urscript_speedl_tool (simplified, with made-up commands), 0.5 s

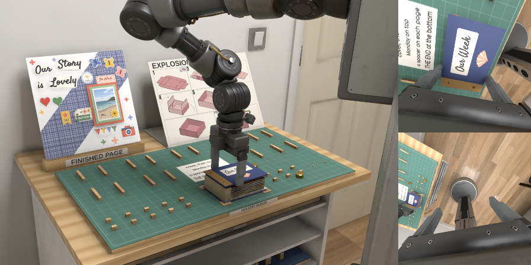R 604 130 1012, 0 100 0, 95 0 -30, 110. L 91 536 1078, 0 100 0, 55 0 -83, 99. Base. Camera 1448, 1 37 93, 100 -3 0

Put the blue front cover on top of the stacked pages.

right: speedl(in_tool([0.000, 0.000, 0.000, 0.00, 0.00, 0.00]), a=5)
right: rq_move(0)
left: speedl(in_tool([0.000, 0.002, 0.011, 0.00, 0.00, 0.00]), a=5)
left: rq_move(0)
set_base([0.000, 0.000, 0.000])
